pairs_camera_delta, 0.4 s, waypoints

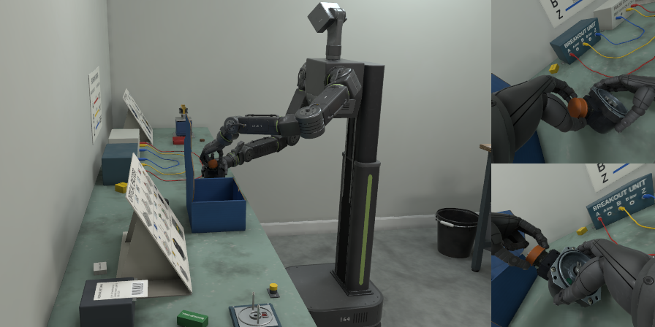R -126 36 2083, -12 57 -82, -99 -8 9, 81, tips 13 -6 104, 18 91 102, 3 86 106, -10 89 101, -23 93 82. L -130 -3 2017, 2 86 51, 100 3 -8, 37, tips 13 -15 105, 19 -66 105, 5 -64 106, -9 -35 49, -18 -35 45. Base. Camera 655, 2 -96 -26

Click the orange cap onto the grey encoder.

R: position x=+0 y=+0 z=+0 rotation rx=+0.1 ry=+0.0 rz=+0.0 grip=-14 thumb thumb_x=-5 thumb_y=+25 thumb_z=+1 index index_x=+0 index_y=-12 index_z=+4 middle middle_x=+0 middle_y=-17 middle_z=+0 ring ring_x=+1 ring_y=-8 ring_z=+2 little little_x=+2 little_y=-2 little_z=+1 | L: position x=+0 y=+0 z=+0 grip=+6 thumb thumb_x=+0 thumb_y=+4 thumb_z=+0 index index_x=+0 index_y=-1 index_z=+0 middle middle_x=+0 middle_y=-4 middle_z=+0 ring ring_x=+0 ring_y=+0 ring_z=+0 little little_x=+0 little_y=+0 little_z=+1
